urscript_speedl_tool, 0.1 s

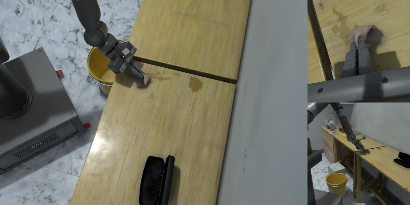R -32 994 557, 65 69 -31, -42 0 -91, 3. Camera 1700, 2 91 41, 100 -2 0

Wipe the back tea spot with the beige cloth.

speedl(in_tool([0.015, -0.020, 0.017, -0.02, 0.03, -0.01]), a=5)
rq_move(255)
